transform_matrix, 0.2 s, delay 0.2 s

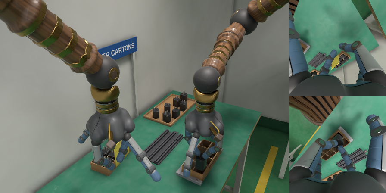R 297 96 114, -1 0 -100, 95 30 -1, 8, tips 0 -14 178, 116 0 176, 0 14 178, -116 0 177. L 369 400 199, 0 -2 -100, -30 95 -2, 16, tips 0 18 179, 146 0 158, 0 -17 179, -146 0 157. Camera -131 642 682, 73 -52 -45, -60 -80 -4
right matrix: -0.298 0.955 -0.008 0.297 0.955 0.298 -0.005 0.096 -0.002 -0.009 -1.000 0.114; gripper: 0.008; thumb: 0.000 -0.014 0.178; index: 0.116 0.000 0.176; middle: 0.000 0.014 0.178; ring: -0.116 0.000 0.177
left matrix: -0.955 -0.297 0.002 0.369 -0.297 0.955 -0.017 0.400 0.004 -0.017 -1.000 0.199; gripper: 0.016; thumb: 0.000 0.018 0.179; index: 0.146 0.000 0.158; middle: 0.000 -0.017 0.179; ring: -0.146 0.000 0.157

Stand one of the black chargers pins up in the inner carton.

right matrix: -0.298 0.954 -0.005 0.297 0.954 0.299 0.003 0.096 0.004 -0.004 -1.000 0.109; gripper: 0.000; thumb: 0.000 -0.002 0.171; middle: 0.000 -0.005 0.167; ring: -0.117 0.000 0.177
left matrix: -0.955 -0.297 0.001 0.370 -0.297 0.955 -0.017 0.399 0.004 -0.016 -1.000 0.199; thumb: 0.000 0.019 0.178; index: 0.145 0.000 0.158; middle: 0.000 -0.018 0.178; ring: -0.145 0.000 0.158
